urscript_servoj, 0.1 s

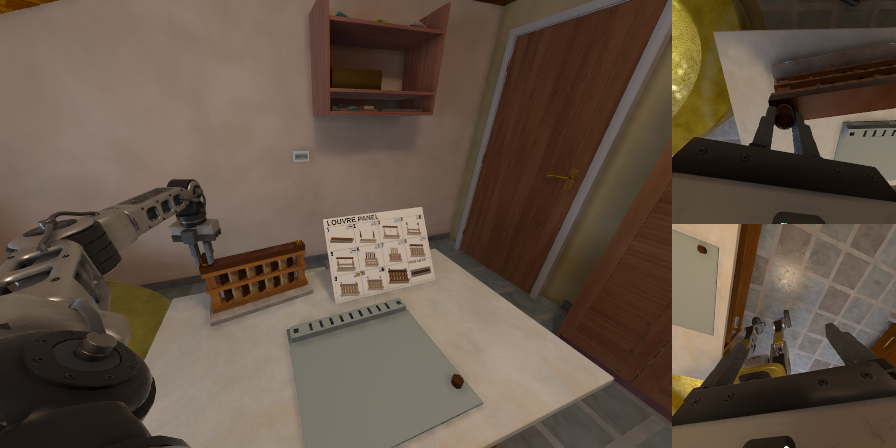R joints 122 58 -87 120 -59 106 -113, 320 -220 411, 0 0 -100, 0 -100 0, 110. L joints 38 85 -33 49 -96 91 5, 300 711 213, 0 0 -100, 68 -73 0, 24. Torso joints 482. Base. Head 39 25. Camera 111 58 588, 70 57 -42, 63 -78 0
servoj([2.1313, 1.0160, -1.5252, 2.0961, -1.0364, 1.8567, -1.9754]) # right
rq_move(0) # right
servoj([0.6696, 1.4865, -0.5840, 0.8607, -1.6792, 1.5945, 0.0837]) # left
rq_move(199) # left
set_torso([0.482])
set_base([0.000, 0.000, 0.0000])
set_head([0.6807, 0.4349])

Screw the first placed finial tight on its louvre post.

servoj([2.1305, 1.0155, -1.5258, 2.0947, -1.0373, 1.8566, -1.9765]) # right
servoj([0.6725, 1.4836, -0.5867, 0.8603, -1.6804, 1.5922, -0.4261]) # left
rq_move(219) # left
set_base([0.000, 0.000, -0.0005])
